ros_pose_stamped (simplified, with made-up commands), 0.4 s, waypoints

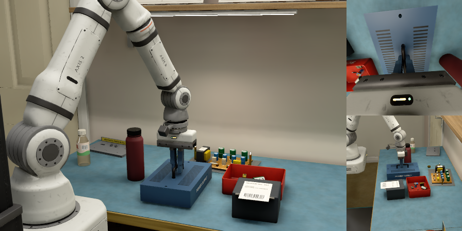R 455 -185 76, 1 0 -100, -3 100 0, 8. Base. Camera -681 -627 546, 90 36 -24, 37 -93 -2
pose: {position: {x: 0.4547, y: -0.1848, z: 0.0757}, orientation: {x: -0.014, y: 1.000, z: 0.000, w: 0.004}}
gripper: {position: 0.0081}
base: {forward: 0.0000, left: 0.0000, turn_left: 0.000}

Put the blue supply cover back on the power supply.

pose: {position: {x: 0.4626, y: -0.1866, z: 0.1396}, orientation: {x: -0.036, y: 0.999, z: 0.000, w: 0.004}}
gripper: {position: 0.0004}
